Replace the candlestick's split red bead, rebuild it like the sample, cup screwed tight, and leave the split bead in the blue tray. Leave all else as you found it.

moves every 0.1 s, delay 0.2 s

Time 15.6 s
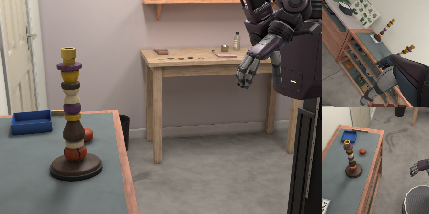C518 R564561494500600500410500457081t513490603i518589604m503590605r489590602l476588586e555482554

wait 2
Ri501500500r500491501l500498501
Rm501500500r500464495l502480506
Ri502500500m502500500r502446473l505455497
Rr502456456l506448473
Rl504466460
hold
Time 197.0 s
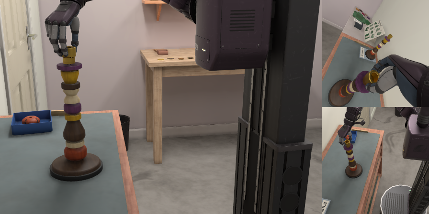C518 R445541494500600500465500406032t514514605i520559606m505559606r492534555l482533550e463486582

Rt502529491i499488496m500488495r500500497
Rl501501498
R500500498t501527491i498486496m499487495r500500498l501500498
Rr500500498
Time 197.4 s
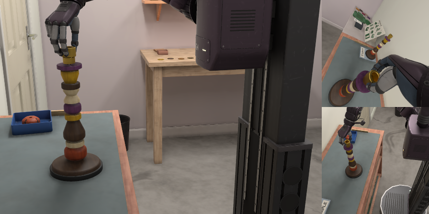C518 R445541495500600500465500406028t514517604i521558605m505558605r492534552l483533547e463486582

Rr500500498l500500498
hold
R500500499r500500498l500500498
R500500499500506500500
R500500499500524500500e511477490
R500500499501541500500r500501498l500501499
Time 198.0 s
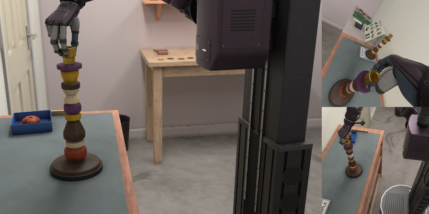C518 R445541495500600500462500407028t514517604i520558605m505558605r492533550l482533545e463486581

R501500499501552500500
R500500499500556500500
R500500499500559500500
R500500499500559500500
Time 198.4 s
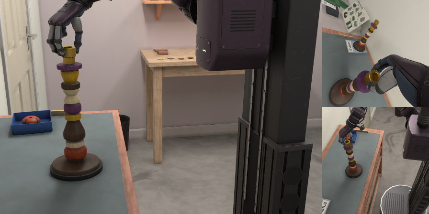C518 R445541495500600501419501442028t513517604i520558605m505558605r492534548l482534544e469473570

R501500499501559501500e516489445
R501500500501556501500t502523494i498490498m500490497r500501499e520491446
R501500499500537500500t501509498i499496499m500496499r500501500
R501500499500514500500t500499500i500501500m500501500r500499500e509496485
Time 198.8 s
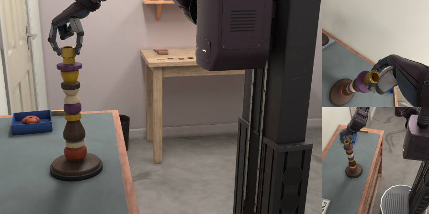C518 R445542495500600500405500530028t512517604i520558605m505558605r492535548l482534544e476468548

R501500500500499500500t501497500i500503500m500502500r500499500
R501500500500492500500t501495500i500505500m500504500
R501500499500474500500t501496500i500506500m500506500r500500502l500499503
R501500499499455499500t501498500i500504500m500504500r500501504
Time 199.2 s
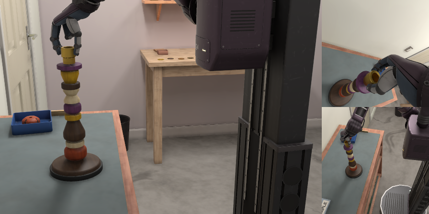C518 R445541495500600500408500540033t512515604i520560605m505561605r492534548l482534544e478467545

R501500500499444499500t500501500r500500504e476516557
R501500501499442500500l500500504
R500500501499442500500r500500502
R501500499500442500500m501500500
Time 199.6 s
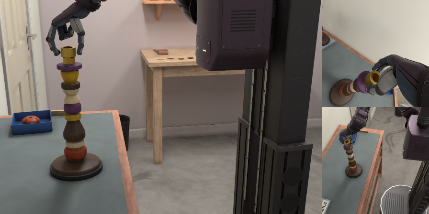C518 R445542494501600500402501479040t513512604i520565605m505565605r492534551l482533546e471472565

R501500498500446500500r500500502
R501499498499453500500t500505500i500495500m500495500r500499503
R500499498499469500500m500495500
R501500499499484500500i500495500m500495500
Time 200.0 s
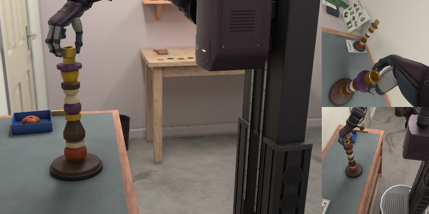C518 R445542495500600501446501416039t512513604i520565605m506565605r492534554l482533549e464483580

R501500498500496500500t500499500i500495500m500495500
R501500498500504500500i500499500m500495500
R501500499500520500500m500495500
R502500500500537500500t500507499i500497499m500499499e515468482
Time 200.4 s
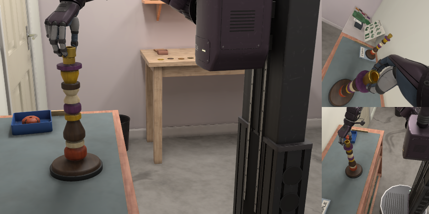C518 R445542495500600500464500407032t513514605i520559606m505559606r492533556l482533550e463486581

R502500500501549500500t501517497i499492498m500495497r500500498l501500499
R502499499501554500500t502525494i498488497m499490496l501500498
R502499499500557501500t504527492i498486496m499487495r500500497
R501499499500559501500t505527492i498486496m499486495l500500498e516481448
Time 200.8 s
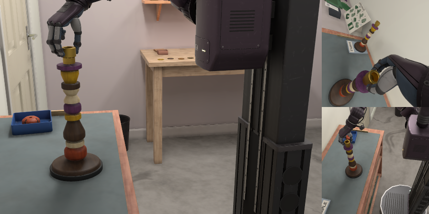C518 R445542495501600500421501438029t511516604i520559605m505558605r492533555l482533549e469474571

R501499499501557500500i498485496r500500498l500500498
R502499498501557500500i498486496r500500498e521489444
R502499498501542501500t502514497i499493498m500494498r500500499
R502499498501521501500t499500500i501500500m501500500r500500501l500500501
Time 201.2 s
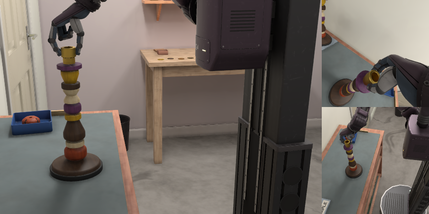C518 R445542495501600500401501515028t511517604i520558605m504557605r492533552l482533547e476468550

R501499498500504500500t500498500i500502500m500502500
R501499499500496499500t501496500i500504500m500503500
R501499499500483499500t501496500i500504500m500504500
R501500499500463500500
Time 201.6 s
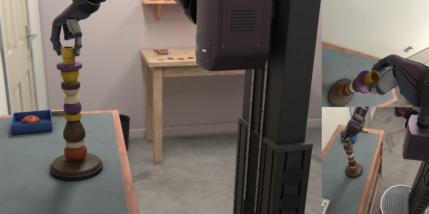C518 R445542495500600500409500541032t510514604i520560605m504559606r492533553l482533547e478468546

R501500499499447500500t501499500i500503500m500504500l500500501e483507549
R502500500499443499500t501501500r500500501
R501500501500442499500m501502500l500500501
R501500500500442500500t501502500r500500502l500500501
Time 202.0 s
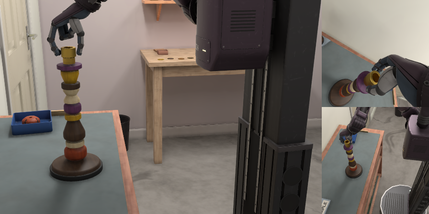C518 R445542494500600500401500486039t511512604i520564605m504564606r492533553l482533548e472470562

R501500498499444500500t501506500i500495500m501494499r499501502l500500502
R501500498499447500500
R500499498499461500500t501505500i500495500m500494500
R500499499499480500500t500499500i500495500m500498500
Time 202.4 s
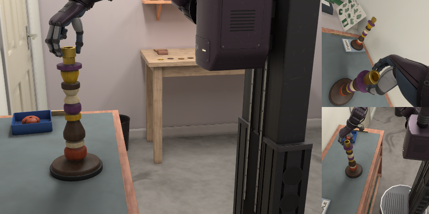C518 R446542495500600501449501414033t512516604i520561605m505561605r492534555l482533550e465481579

R500500498499494500500t500505499i499498499
R501500498t500516497i499493499m500494498r500500498l500500498
Rt501527493i498490497m499490496
Rt502529491i499489497m499489496r500500497l501500498
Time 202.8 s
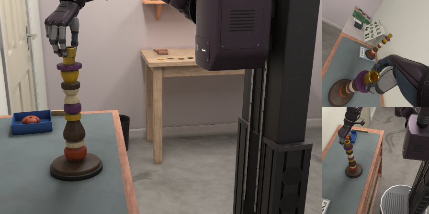C518 R445542494500600500465500406032t513515605i520559605m505559605r491534555l482533550e463486582

R501500499501511499500t502529491i499486496m499488495l501501498e506487495
R501500498501529499500r500500498
R502500498501543500500t502527491r500500498l500500498
R502500499501552501500t503528491m500488496r500500498l500500498
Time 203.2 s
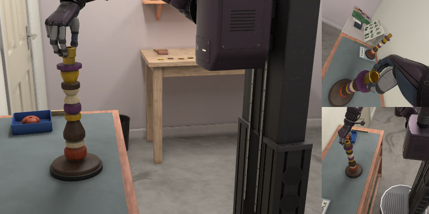C518 R445542495501600500449501414028t512517604i521558605m504558605r491534552l482534547e465481579

R501500499500557501500
R501500499500558501500t505528491r500500498l500500498
R501500499500559500500
R501500499501559500500e516492445
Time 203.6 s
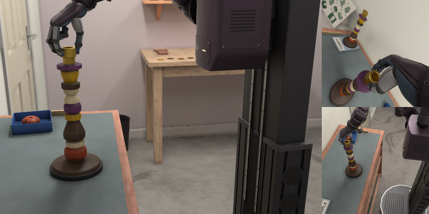C518 R445542495500600500407500463028t510518604i521558605m505558605r492534550l482534545e472470564

R501500499501554500500t504520495i498491498m500491497r500500499e519493448
R502500498501533500500t501506499i499497499m500497499r500500501
R501500498501510500500t500499500i500501500m500501500r500500501l500500501
R501500499501498500500t500496500i501503500m500503500
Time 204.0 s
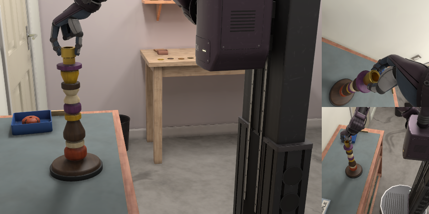C518 R445542495500600500409500541029t510517604i521559605m505559605r492534549l482534544e478468546

R501500499500490500500t501495500i501505500m500505500
R501500499500471500500t502496500i500506500m500506500r500500502l500500501
R501500500500452499500t502498500i499504500m500503500l500500502e484505545
R501499501500443499500t502501500i499501500l500500503
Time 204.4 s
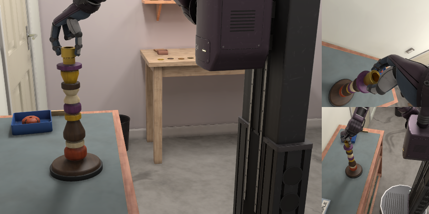C518 R445542494500600500405500532037t510513604i521563605m505563605r492534550l482534545e477467549

R501500501499442500500i499500500r500500502
R501500499499442500500
R501500498500443500500r500500502l500500501
R501499498499448500500r500500502
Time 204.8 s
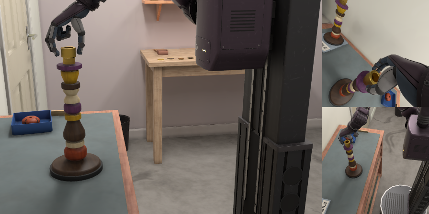C518 R445542495500600500411500455039t512513604i520565605m505565605r492534552l481534548e469474571

R501499499499457500500t500505500i500495500m501495500r500500502l501499502
R500500499499473500500
R501500499500487500500t500505500i500495500m500495500
R501500498500498500500t500499500i500495500m500495500
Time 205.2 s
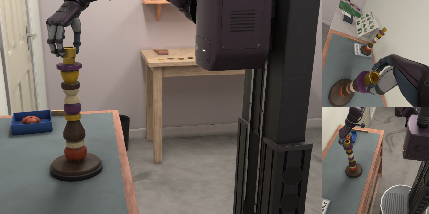C518 R445542495500600500459500409035t513515605i520563605m505563605r492533555l482533549e464485581

R501500498500507500500i499500500m500495500
R501500499500524500500i500501500m500497500
R502500500501539500500t501513498i499496499m500497499r500500499l500500499e515468480
R502499500501550500500t502523495i499490498m499493497r500500498l500500498
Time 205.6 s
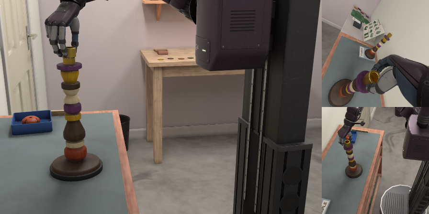C518 R445542494500600500457500410033t513514605i520560605m506558606r492533555l482533550e465482580

R502499499501555500500t503529491i499486496m499488495
R501499499500558501500r500500497l501500498
R501499499500558501500t504527491i498485496m500486494l501500498
R501499499501558501500i498486496r500500498e515490448
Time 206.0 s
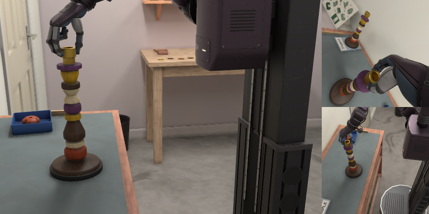C518 R445542495501600500405501469028t512518604i520559605m505559605r492533553l482533548e471471565

R501499499501556500500t504525493i498487497m500487496r500500498e519492446
R502499498501538500500t502512498i500494499m499494499r500500499
Rt500499500i500501500m499501500r500500501l500500501
R501500499500501500500t501497500i500503500m500502500
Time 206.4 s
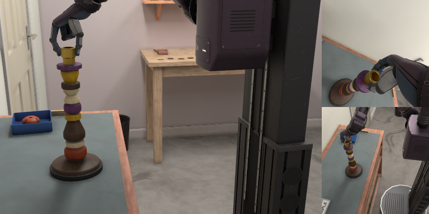C518 R445542495500600500408500539029t511517604i520559605m505559606r492533551l483533546e477468546

R501500499500495500500t501496500i500504500m500504500
R501499499500479500500t501496500i500504500m500504500
R501500499500459500500e493497535
R501500500500445499500t500499500m500502499r500500501l500500501e482509552
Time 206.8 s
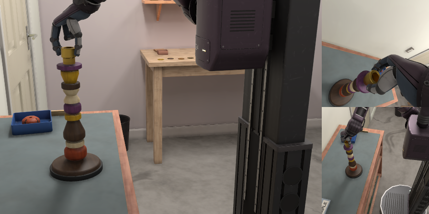C518 R445542495500600500407500536035t512514604i520562605m505562606r492533552l482533547e477468548

R501500501500442499500t501501500i500501500r500500502
R500500501499442500500l500500501
R501500499499442500500t501503500i500497500m500498500r500501502l500500502
R502500498499444500500t500506500i500495500m500495500
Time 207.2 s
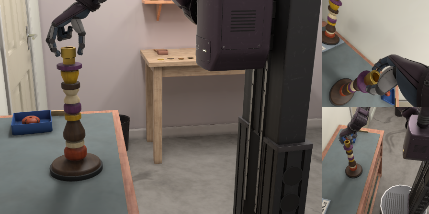C518 R445542495501600501407501463039t512513605i520564605m505565605r492533554l482533548e469473569

R501499498499449500500i500495500
R500499498499465500500t500505500i500494500m500495500
R499499499499484500500t500499500i500494500m500495500
Ri499499500
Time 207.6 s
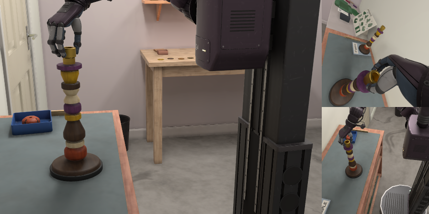C518 R445542495500600500462500408032t513516605i520560606m505560605r492534555l482533550e463485581

Rt499510498i499496499m500498499
Rt500522495i498492498m500495498r500500498l500500498
R501500500501514499500t502531491i499487496m500491496
R501500499501533499500m500489496r500500497l501500498e513470483
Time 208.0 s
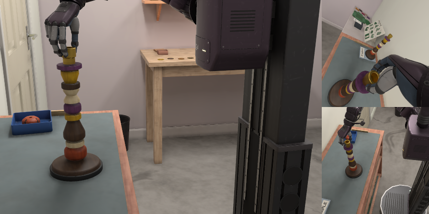C518 R445542494500600500465500406030t513515605i520558606m505558605r492534555l482533550e463486582

R501500498501547500500t502528491i498484495m500487495l501501498
R502500498501555501500r500500498
R501500499500558501500i497485496r500500498l500500498
R501500499500559501500
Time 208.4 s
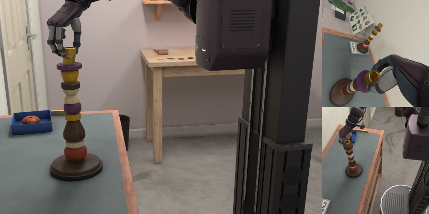C518 R445542495501600501419501441028t511518605i521558605m505558605r492534552l483534547e469474572

R501500499500559500500t505528491r500500498l500500498
R501500499501559500500e520489443
R502500499501548500500t503516496i499492498m500493498e522490451
R502500498501526500500t500502500i500499500m500499500r500500501l500500501
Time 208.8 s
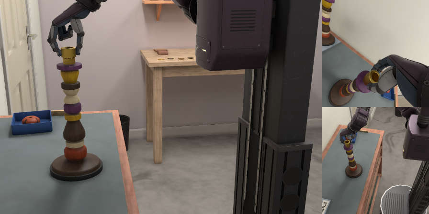C518 R445542495500600500401500510028t511517605i521558606m505558605r492534550l482534545e475469551

R501500499500506500500t500498500i500502500m500502500
R501500500500496499500t501496500i500504500m500503500
R502500499500484499500t502495500i500508500m500506500r500500501l500500501
R501500499500465499500i499506500r500500502l500500501
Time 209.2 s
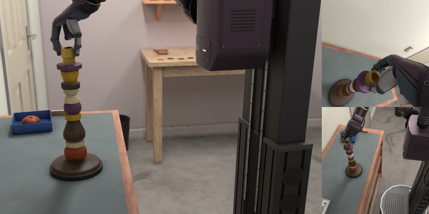C518 R445542495500600500408500539033t510514605i521560606m505561605r492534551l482534546e478467545

R502500499499449499500t501499500m500503500l500500502e480510550
R502500500499443499500t501501500i499500500l500500502e471525561
R500500501499442500500t501502500r500500502
R499500500499442500500l500500501
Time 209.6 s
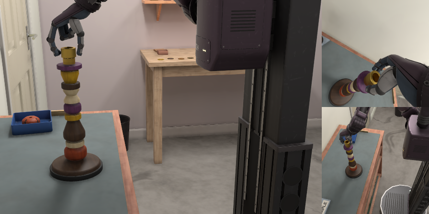C518 R446542494501600501401501488041t512512605i520566606m505566606r492534552l482534547e471471562

R501500499499444500500l500500501
R502500498499449500500r499500502l500499502
R501500498499461500500t500505500i500494500m500495500
R500500498499477500500
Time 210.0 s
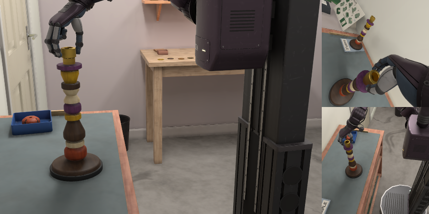C518 R446542495500600501446501416039t512513605i520565606m505566605r492534554l482533549e464483580

R501499499500491500500t500505500i500493500m500495500
R501499499500500500500t500500499i500493500m500494500e501497500
R501500499500512500500i500498500m500494500
R501500499501529500500m500497500
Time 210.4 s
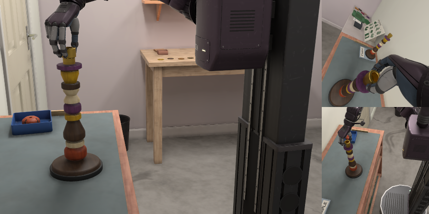C518 R445542495500600500463500407032t513515605i520559606m505560606r491534555l482533550e462487582

R502500500501543500500t501512498i499493498m500497498r500500499l501500499
R502500500501551500500t502523495i499488496m500493496r500500497l501500498
R502500499500556500500t503530492i498484495m499488495e514474458
R502499499500559501500t504528492l501500498
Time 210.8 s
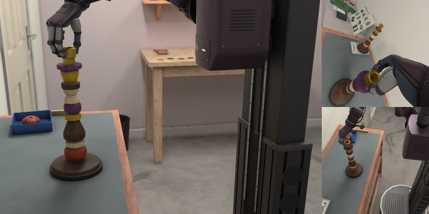C518 R445542495501600501421501438029t512516604i520558606m505558605r491534554l482533549e467477574

R502499499501559501500r500500498l501500498
R502500499501557500500i497484495r500500498e521485445
R502500499501552500500t504521495i498488497m500490497l500500499e525486446
R502499499501532501500t501507499i500496499m500497499r500500501
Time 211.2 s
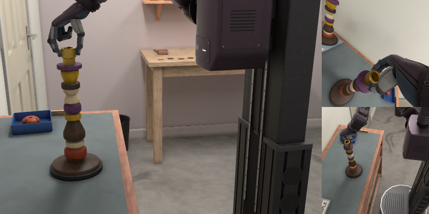C518 R445542495501600500400501505028t511517604i521558606m504558605r491533552l483533547e474470553

R502499498500511500500t500499500i500501500m500501500l500500501
R501500499500498500500t500497500i500503500m500503500
R501500499500491500500t501495500i500505500m500504500
R501500499500473500500t502495500i500507500m500505500r500500501l500500501
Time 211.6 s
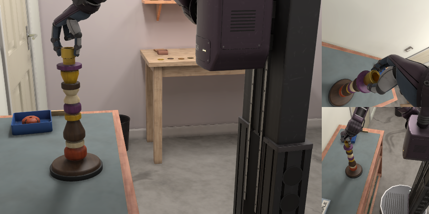C518 R445542495500600500409500541031t510516604i521560606m504560606r492533552l482533547e478468545

R501500499500454499500t502498500i500504499r500500502l500500501
R501500501500444499500t501501500m501502499l500500501e480512555
R501499501499442500500l500500501
R501500500499442500500m501500500r500500501l500500502
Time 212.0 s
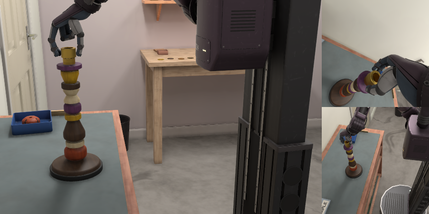C518 R445542494501600501401501486041t512512604i521565605m505565605r492533554l482533548e473469559

R501500499499442500500t500505500i499495500m500496500
R501500498500445500500t500505500
R500499498499452500500t500505500m500495500
R500499498499470500500t500499500i500496500m500495500
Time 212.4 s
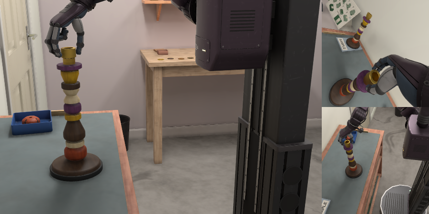C518 R446542495500600501442501419034t513516604i520562605m505562605r492533555l482533550e466480578

Ri500496500m500495500
Ri500501500m500495500
Rt500507499i500499500m500499499
Rt501519497i499494499m500495498r500501498l501500498
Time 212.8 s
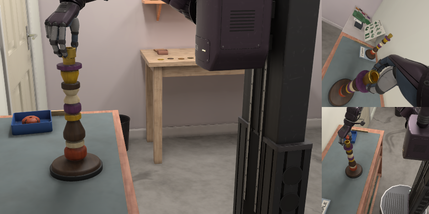C518 R445542494500600500465500406032t513514605i520559605m505558605r492533555l482533550e463486581

Rt502523495i499491498m500493497r500500497
R502500499t502517496i499493498m500493497
Rt502518495i499492498m500492497r500500498l501500498
Rr500500498
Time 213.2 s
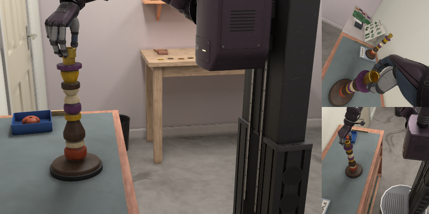C518 R445542495500600500465500406029t513517604i520559605m505558605r492533553l482533548e463486581

Rr500500498l501500498
Rr500500498l500500498
hold
R502500499500510500500r500500498l500500498e505488496
R502500499500528500500
R502500499501543500500
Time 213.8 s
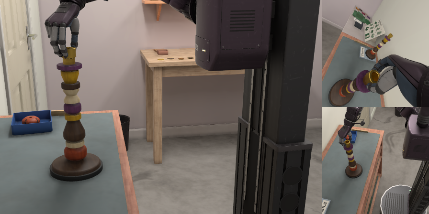C518 R445542495500600500464500407029t513517604i520559605m506558605r492533550l482533546e464484581

R502500498501552500500t503521495i499491498m499490497r500501499l500501499
R502500498501556500500t504523493i499489497m499489496e516473457
R502500499500558501500t504526492i499488496m499488495
R502500499501560501500i498488497r500501499l500501499
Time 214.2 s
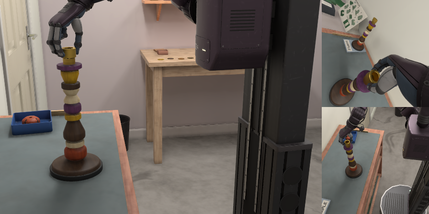C518 R445542495501600500412501453029t512518604i520559605m505559605r492534548l482534544e470472568

R502500498501560501500t504525492i498488497m500488496e516492446
R502499498501554500500t503518495i499492498m500491497e517495449
R502499498500533500500t501505499i500497499m500497499
R502500498500511500500t500498500i501501500m500501500r500499501l500499501
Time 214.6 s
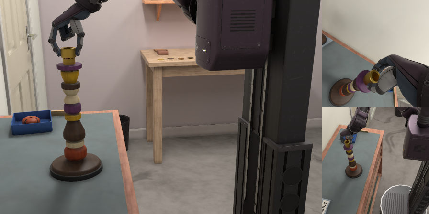C518 R446542495500600500405500532028t512518604i520559605m504559605r492535548l482535543e477468548

R501500500500498500500t500496500i500503500m500503500
R501500499500489500500t501496500i500504500m500503500
R501500499500471500500i500503500
R502500499500453500500i500501500m500502500r500500501l500500501
